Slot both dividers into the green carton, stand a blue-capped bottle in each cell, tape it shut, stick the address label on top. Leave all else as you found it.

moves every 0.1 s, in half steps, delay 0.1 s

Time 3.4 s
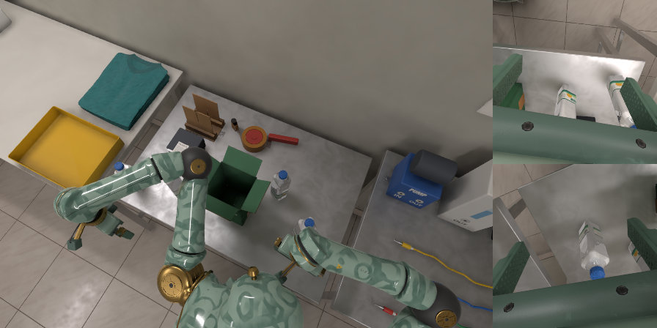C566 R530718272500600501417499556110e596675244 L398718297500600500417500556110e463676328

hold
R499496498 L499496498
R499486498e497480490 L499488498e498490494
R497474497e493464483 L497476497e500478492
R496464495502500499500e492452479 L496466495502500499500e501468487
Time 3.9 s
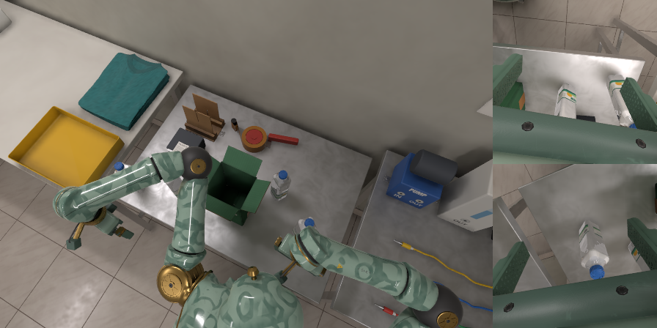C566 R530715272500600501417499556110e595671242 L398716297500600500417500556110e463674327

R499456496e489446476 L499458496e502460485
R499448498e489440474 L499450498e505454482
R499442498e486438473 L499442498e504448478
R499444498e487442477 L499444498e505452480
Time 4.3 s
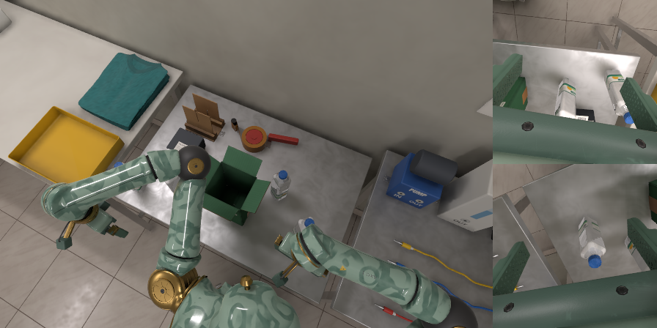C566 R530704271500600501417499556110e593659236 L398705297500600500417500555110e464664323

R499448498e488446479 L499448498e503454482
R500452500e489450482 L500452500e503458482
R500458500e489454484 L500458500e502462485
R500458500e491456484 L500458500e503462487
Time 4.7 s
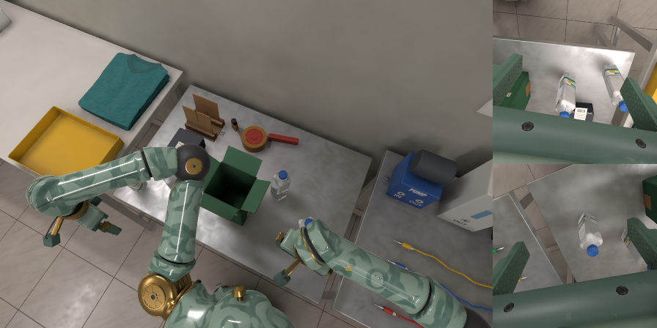C566 R529694271500600501417499556110e591648232 L398695297500600500417500556110e465655319

R500456500e489454484 L500456500e502460485
R499458498e492456486 L499458498e503462487
R499460498e492456486 L499460498e501464487
R500462500e492458488 L500462500e501464489
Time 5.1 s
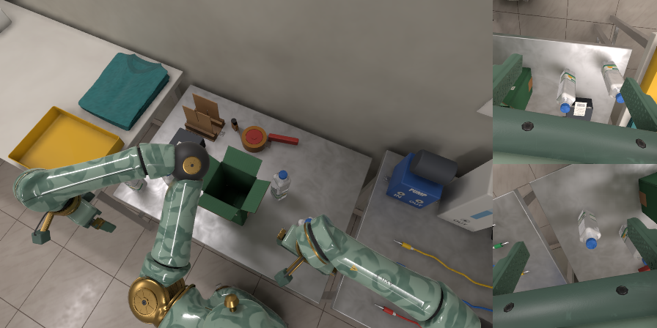C566 R530686271500600501417499556110e589641230 L398687297500600501417499555110e465649317

R500458500e492456488 L500458500e503462487
R500454500e490452486 L500454500e503458487
R502456499e490452488 L500454500e503460487
R502456499e490454488 L502454499e503460487
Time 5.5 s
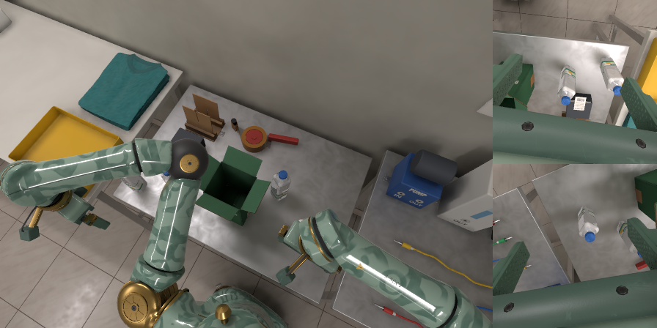C566 R530676271500600501417499556110e587628226 L398677297500600500417500555110e466639314

R500460500e493458490 L502460499e503464489
R500462500e493458491 L500462500e502466491
R501468502e494460493 L500466500e502468493
R501476502e496468495 L500476500e503476495
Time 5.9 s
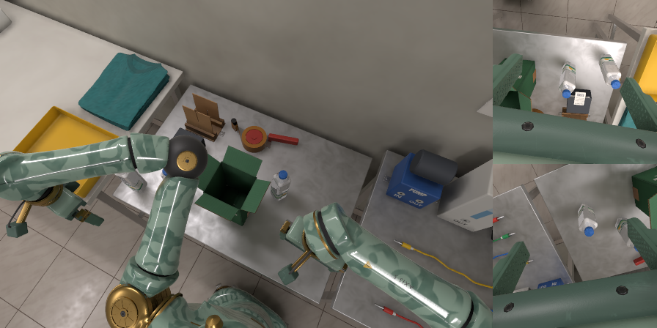C566 R530668271500600501417499556110e585619224 L398668297500600500417499555110e467632312

R500488500e497482497 L501488502498500501500
R502496499
hold
hold
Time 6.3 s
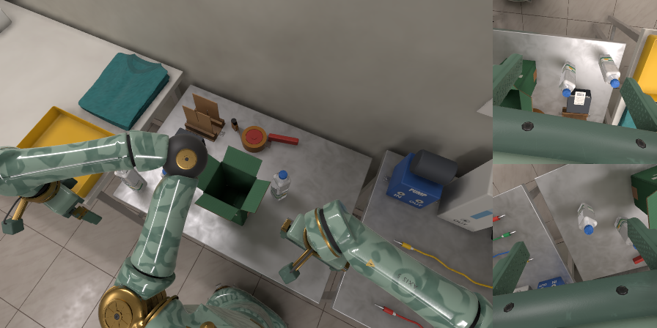C566 R530667272500600501417499556110e585617224 L398667298499600499417500555110e467631311

hold
hold
R471496514500510516500 L469494486490502517500
R440494531500520537500 L436490472477506538500
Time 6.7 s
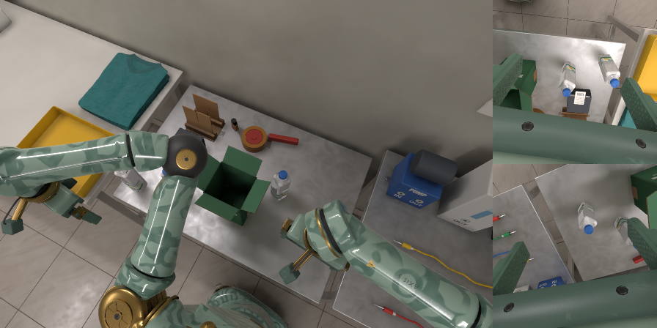C566 R528666272496600501419496558110e585618225 L396667296495600497417497556110e466632312

R410484548499530556500 L404476460464508556500
R390468560497540569500 L388454455455508569500
R385448565492546577500 L385426453450508574500
R394432567489546578500 L394402457448508575500
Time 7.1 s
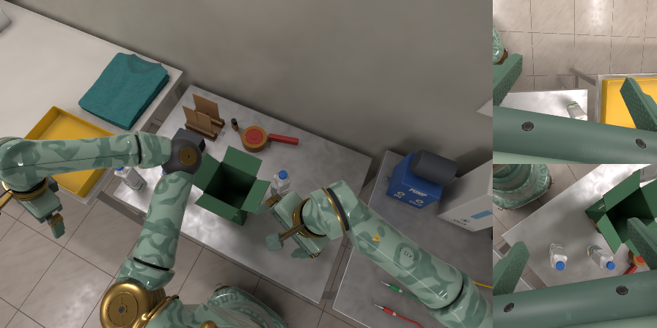C566 R510662282458591504441470575110e585628232 L378660289458587473424483563110e461648319

R409420569484546577500 L414380466446508575500
R425410573478548577500 L431362478444506574500
R441400577473546576500 L454348492444504574500
R456396579471544575500 L474338505444504574500
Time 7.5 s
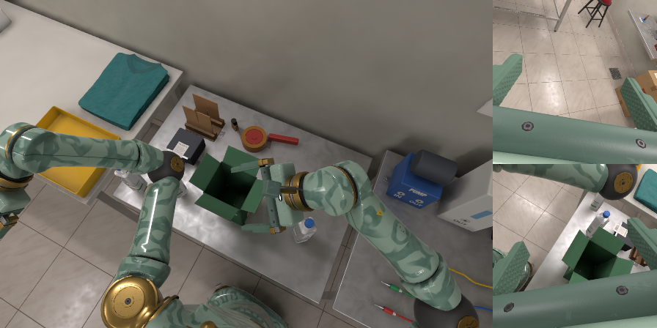C566 R490642299416552515495466594110e580645243 L360630283420531448441475577110e442674321

R473394580469544575500 L498334521442504574500
R490392582467542576500 L520334536442502574500
R507396585465538574500 L545340550443500572500
R520400586461536575500 L563348563445498571500
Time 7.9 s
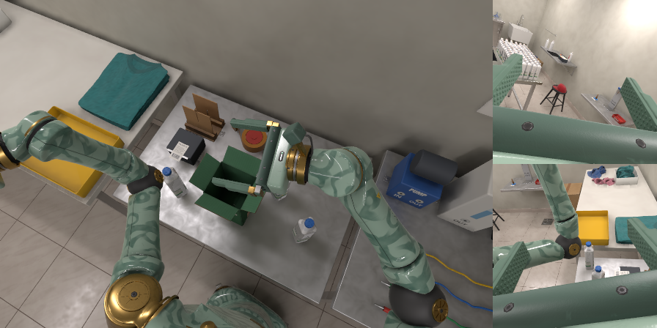C566 R487620316406511533534499594110e574652247 L364597290420467450453483587110e425685317

R534408586461536575500 L581364575447498571500
R547416585459534578500 L596380583447498569500
R559426583459530578500 L609400592449498568500
R569438584459528578500 L619420598450498568500
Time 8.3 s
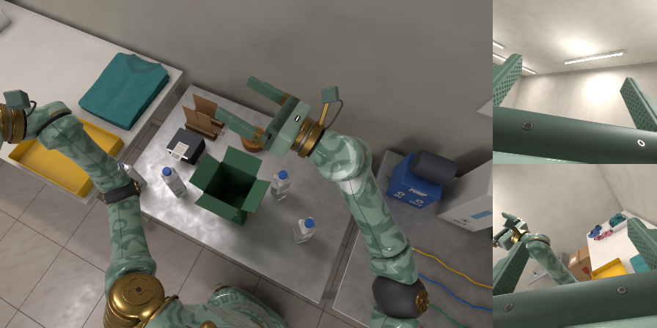C566 R496602334420477556540549577110e568654250 L382572308449419472457496590110e409688311

R576452580459528578500 L625440604452496565500
R578464572462524573500 L621460599455496562500
R554478543476516546500 L578480563471498539500
R523490514491508519500 L531492522488500516500
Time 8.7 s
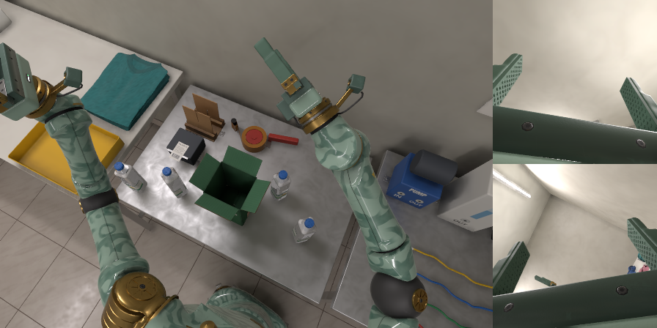C566 R508596348443463574520580556110e567650250 L403563326484401497454505589110e400686306

hold
hold
R500498500 L499500498
hold
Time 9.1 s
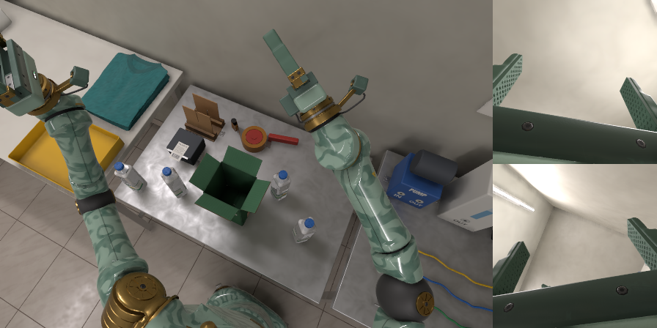C566 R510595349446463575518582554110e568647249 L405563328486401500454506589110e398685305

R516498512492504515500 L527500522491500513500
R548498537477510544500 L577502561475498538500e461480480
R577500553467516567500 L613514591463496554500e448468471
R590510556461520577500 L624530602457496562500e451458472
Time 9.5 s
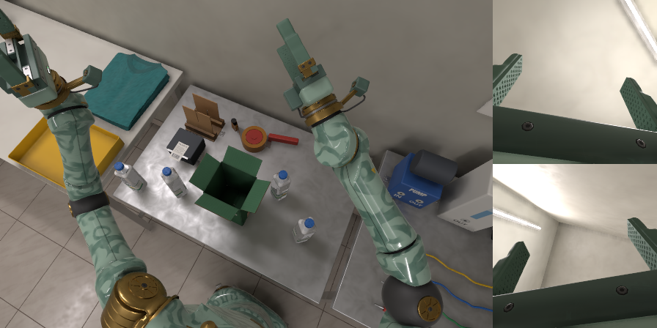C566 R517596356460462584497592540110e567637246 L418564339508402515451509587110e392681302

R589526550459522578500 L624550602456496564500
R581544544459522578500 L620572601456496566500
R568556537458520578500 L610590596456498566500e483470490
R558568529458518580500 L598606589456498566500e496478501
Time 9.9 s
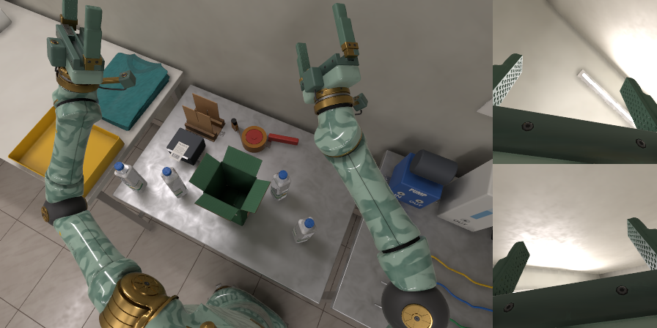C566 R534604366491477597449585515110e561627244 L442579361548425545444513582110e385673298

R545576519459518578500 L586616578458498566500e491468496
R529582508462518571500 L570620565460498563500
R516584500461518567500 L556624553459498561500
R504594491457518568500 L542640546458498564500
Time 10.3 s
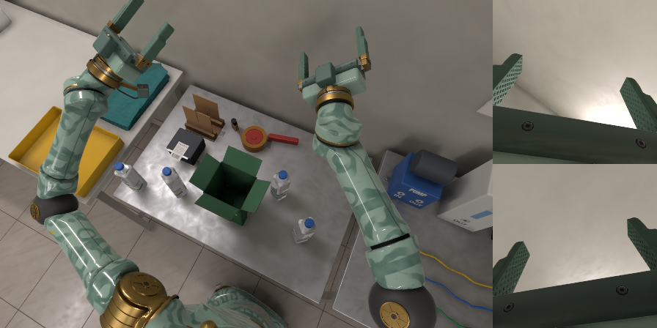C566 R542621369509507599414550504110e556626245 L458604376572469562438510577110e382663295

R490606480453518571500 L528656540453500569500
R478612465449518570500 L514668527450502572500
R467614449444518568500 L496668514450502574500
R450612431437520563500e498506501 L472662497448500575500
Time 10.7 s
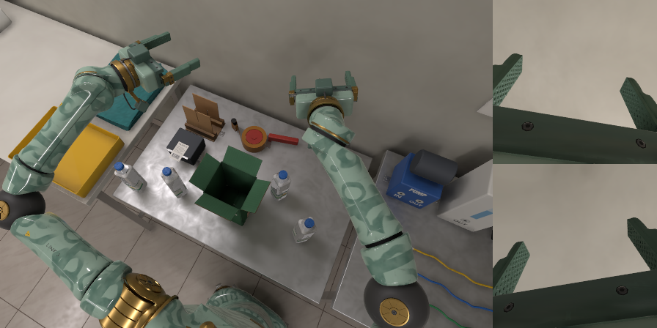C566 R539641364509542590401510505110e556629246 L460634382574522564434506575110e380645291

R436608412433520558500 L453652482446502575500
R426594392431518549500 L433634467446502573500
R424584376428514539500 L420620458445502571500
R427570365427510527500e495494497 L408596447443502572500e553452518
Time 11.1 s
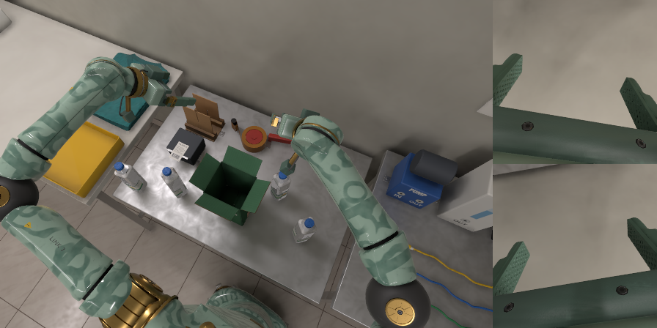C566 R524665341494585553406478525110e558630247 L447668377543582538433501574110e390626292

R432558355428506516500e496496499 L402572440445504569500e553468525
R441546348434500500500e498500501 L412544446452504559500e550474521
R450534350441490490500e497502503 L432522457463502546500
R456522379461484486500e494496502 L462506475478500525500
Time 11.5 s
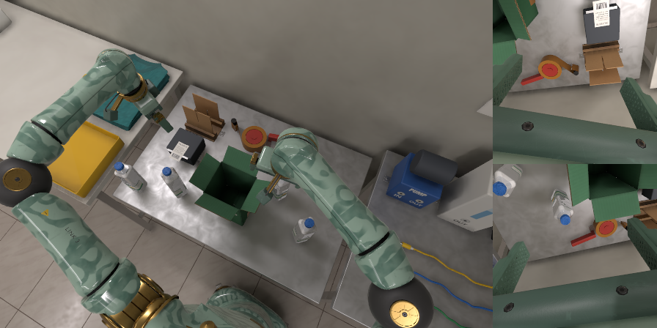C566 R512675310493599509406491533110e558629246 L429679365504600504435500576110e399620296

R460514418480480487500 L485500490
R474506458492486492500
hold
hold
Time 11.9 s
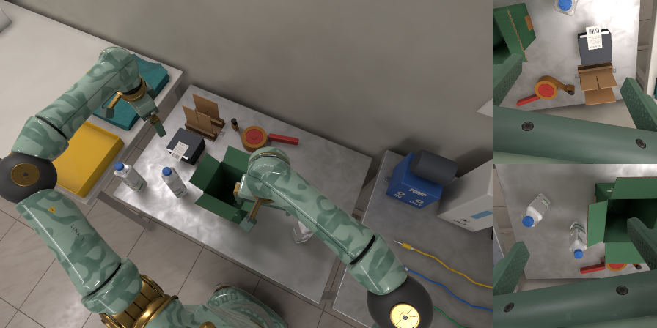C566 R507677298500600500403500524110e557628246 L427679364501600500434500575110e401619297

hold
hold
hold
R498500499 L499498498
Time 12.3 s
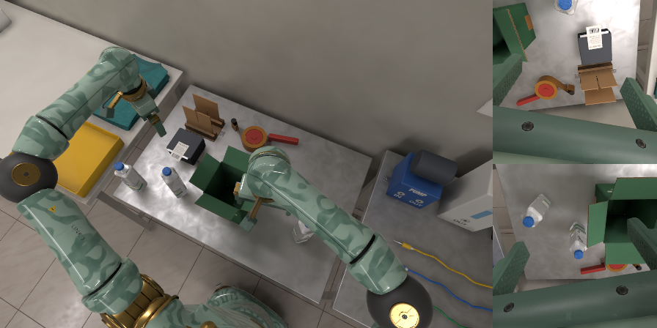C566 R507677299499600500403499524110e557628246 L427679364501600500434500575110e401619297

R498500499
hold
R499498498 L499498498
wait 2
Le508492498
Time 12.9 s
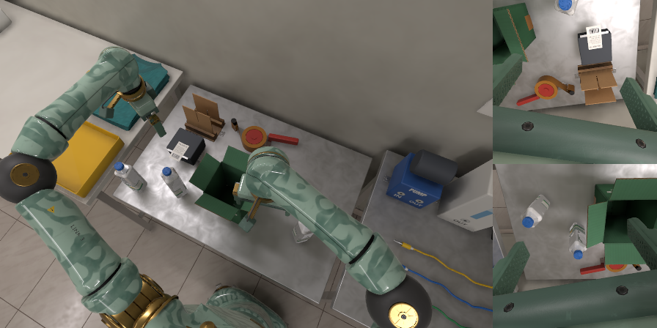C566 R507677298499600500403499524110e556628246 L427679364501600500434500575110e401619297

Le517480495
L501500498e525472493
L501498498e526472495
hold
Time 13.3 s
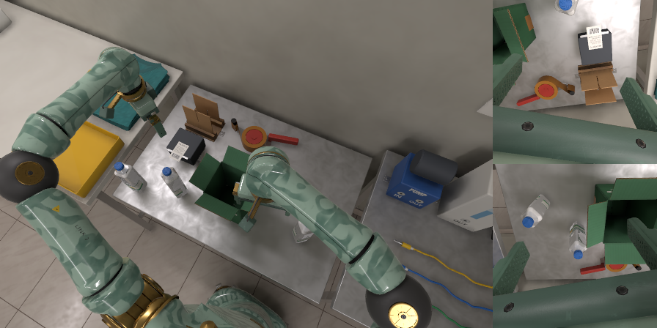C566 R507677299499600500403499524110e556628246 L428679364501600500434500575110e404616296

hold
hold
hold
hold
R520502488 L519520503501516502500e494520514
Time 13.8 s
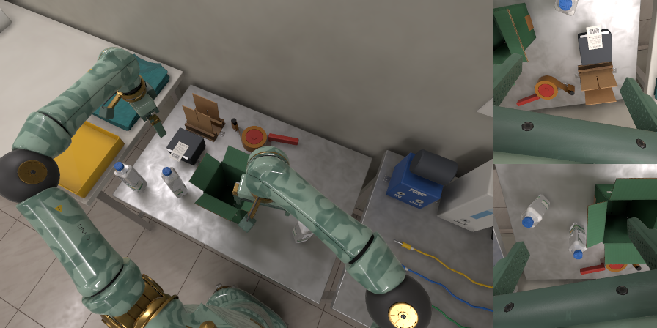C566 R507677299499600500403499524110e556628246 L428679364501600500434500575110e405614295

R542504478499498498500 L541546505500536500488e490544530
R569510466500494500500 L560568508500550500500e493562541
R590512456500494500500 L570578512502558499479e510558545
R600512449498494501500 L576582512502562499500e529548546
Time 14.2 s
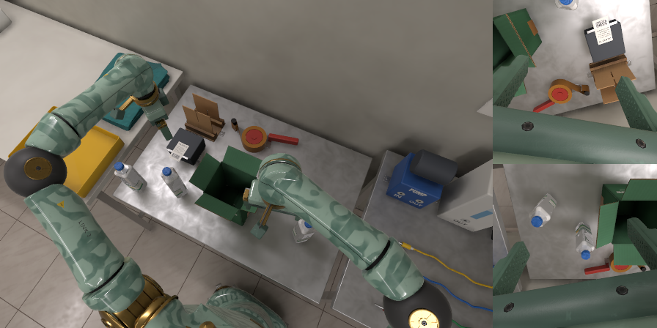C566 R517678294500600500402500522110e571628241 L437690366500600500458500591084e405625303

R601512447498492501500 L577582509501564498482e542540544
R601514447498492501500 L578584511501564498500
R601514447499494498500 L576586512501564498482
R601514447498494499500 L576586512501564498500
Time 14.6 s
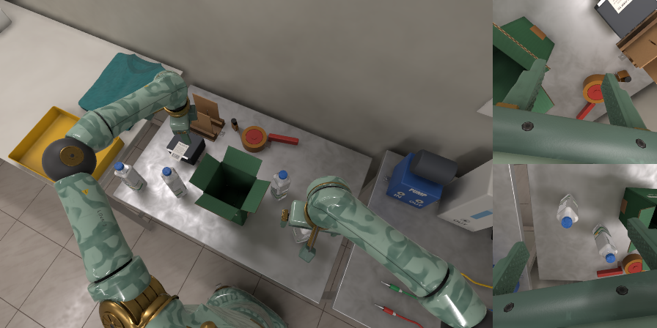C566 R539681283499600500401499517110e591631229 L453708369500600500503500600048e416633313

R599512447498492501500 L578584511501564498495
R599512447498492501500 L578584511501566498500
R602514449499492498500 L575584510501564498500
R602514449499494498500e553534423 L565574509501554498500e572548519
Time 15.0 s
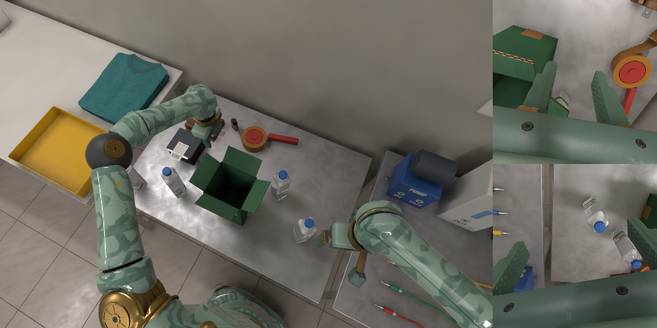C566 R557684274499600500401499512110e603635217 L467724372500600499543501590040e426642319

R599512447498494501500 L552558506501542498500e577520509
R601512447498492501500 L531530506502524499500e554504501
R601512447499492498500 L511508503e522496498
R599514447499494498500
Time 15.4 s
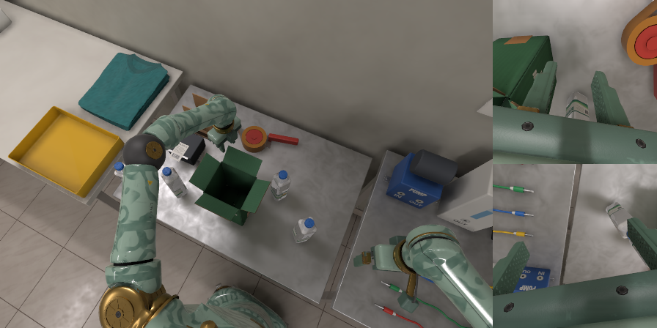C566 R582687263499600500400499506110e615644196 L478736374500600499569501572040e441648321

R598514450499494498500
R601512451500494500500
R596512450500494500500
R578510459499494498500
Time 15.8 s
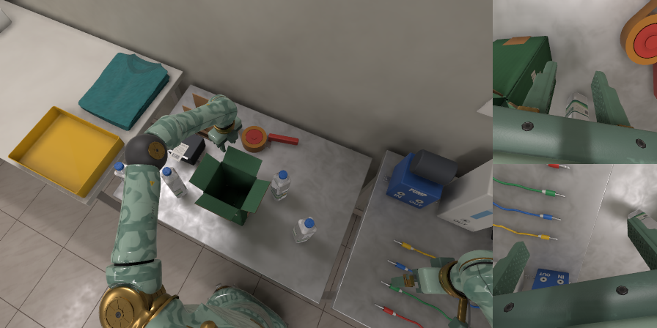C566 R601690254499600500400499502110e618648185 L478736374500600499569500572040e441648321

R555508472
R527502486499498498500
R507500496
hold
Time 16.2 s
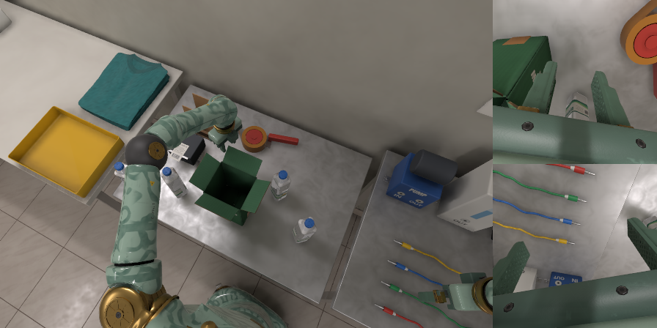C566 R613691248500600500400500499110e619652177 L478736374500600499569500572040e441648321

hold
hold
hold
R500498500
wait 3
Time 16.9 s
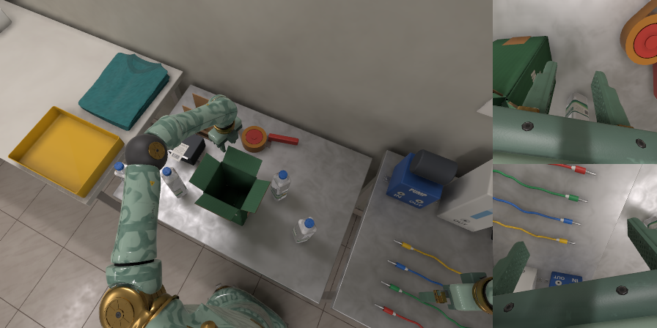C566 R613691248500600500400500499110e619651177 L478736374500600499569500572040e441648321

B501502499
B502510498
B504521496
R495498504 L497502503499502498500 B507532493
L495502504 B509541491
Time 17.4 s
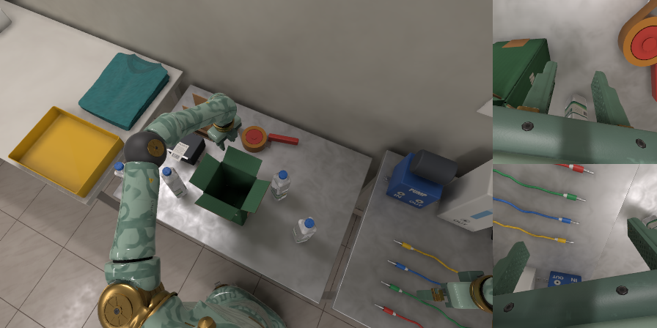C566 R610691251500600500400500500110e613651181 L476736378500600500570500572040e437648328

B511549489
B513556488
B514561486
B515564486
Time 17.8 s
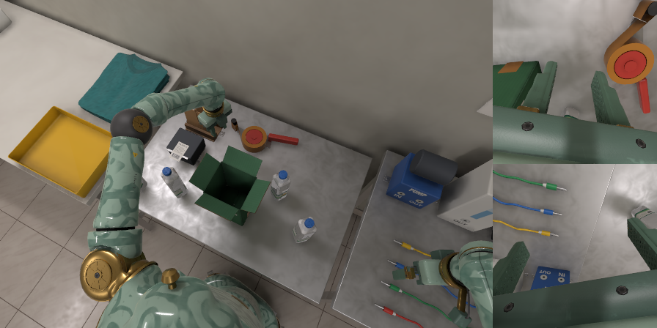C566 R597691263500600500400500503110e596651194 L466736394500600500573500569040e425648347

B515566486
B515565486
B514563486
B513558487
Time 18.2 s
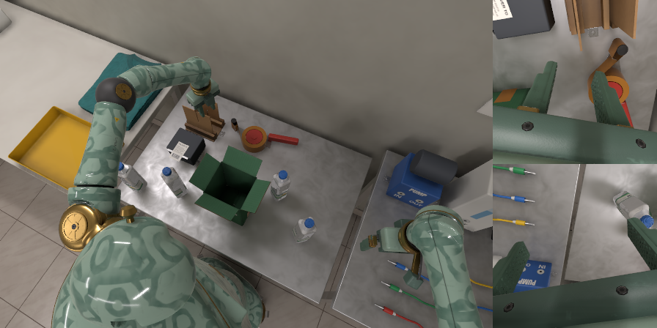C566 R580691280500600500400500507110e577651210 L455736416501600499575500566040e412648370

B512552488
B510544490
B508535492
B506525495
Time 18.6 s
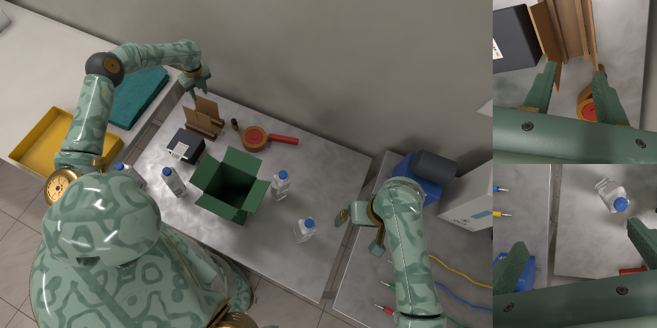C566 R567691292500600500401500511110e564651222 L448736433501600499578500563040e404648386

B503514497
hold
hold
hold
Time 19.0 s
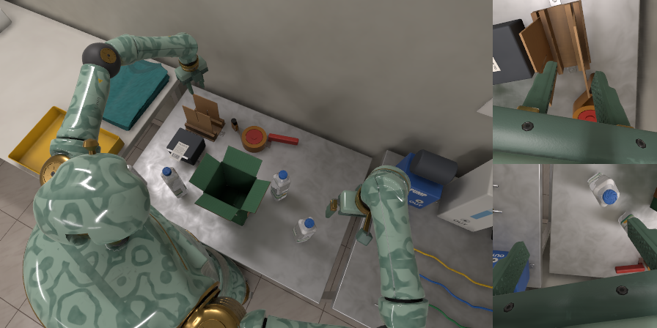C566 R564691296500600500401500512110e561651224 L446736437501600499578500563040e403648390

hold
hold
hold
Le508496500
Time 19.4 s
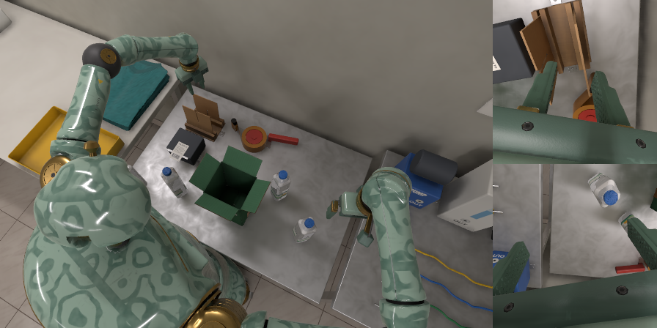C566 R565691295500600500401500512110e561651224 L446736437500600499578500563040e403648389

hold
hold
hold
L498504501500488500500
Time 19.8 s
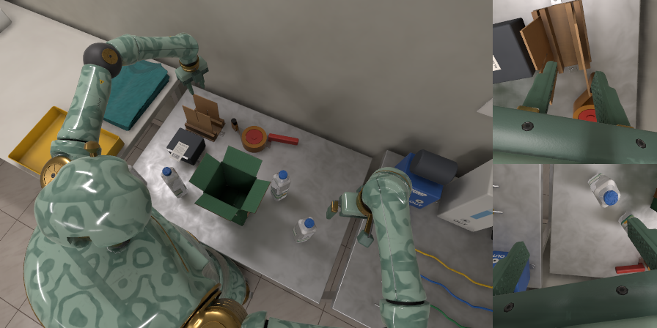C566 R565691295500600500401500512110e561652224 L446736437500600499578500563040e404647389

L496510501500474500500
L492518502501458502500
L490524503501446502500
L492520500500452500500e514500498
